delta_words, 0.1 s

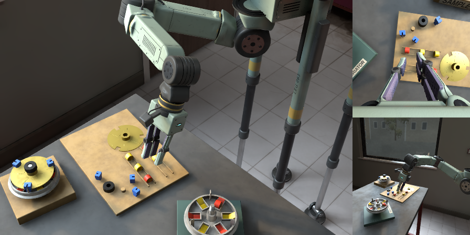R -57 881 803, -27 94 -21, -68 -3 73, 24. Base. Camera 1780, 0 68 73, 100 0 0

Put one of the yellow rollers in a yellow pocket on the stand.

R left 20 down 10 away 16 tipnear 3 cw 4 tipleft 3 B500500500
